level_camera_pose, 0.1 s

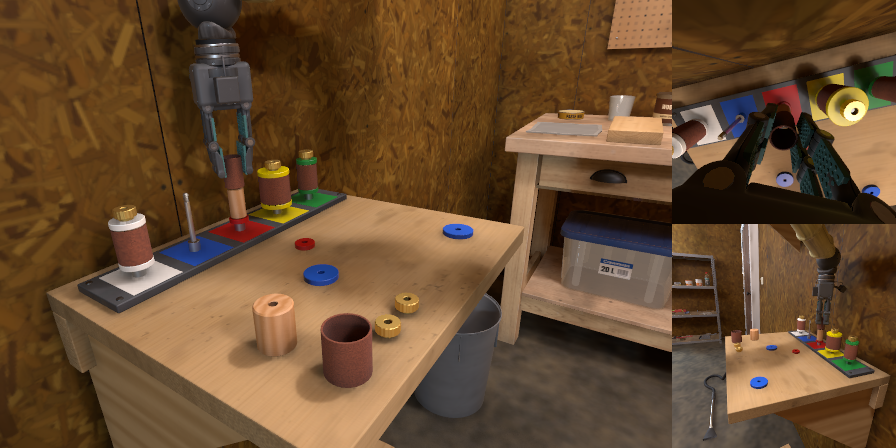R -173 157 675, 0 100 0, 91 0 41, 29. Base. Camera 1165, -2 37 93, 100 4 0
R457539419500600500591500541029 B500500500

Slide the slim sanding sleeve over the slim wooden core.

R457543419499600500591501541023
